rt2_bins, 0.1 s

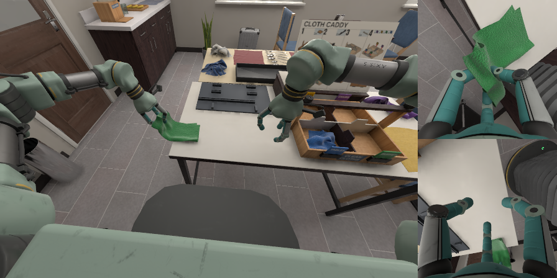R 462 -198 140, 0 0 -100, -63 77 0, 59, tips 0 -38 147, 33 19 147, -32 18 147. L 540 259 67, -1 -39 -92, -1 -92 39, 0, tips 0 11 144, 5 -3 142, -5 -4 143. Base. Head 5 52. Camera 101 7 530, 61 5 -79, 9 -100 0

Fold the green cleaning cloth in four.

0 128 128 128 128 128 128 148 128 128 128 128 128 128 128 128 128 128 125 129 136 127 128 244 128 128 128 128 128 128 128 128 128 128 128 128 128 128
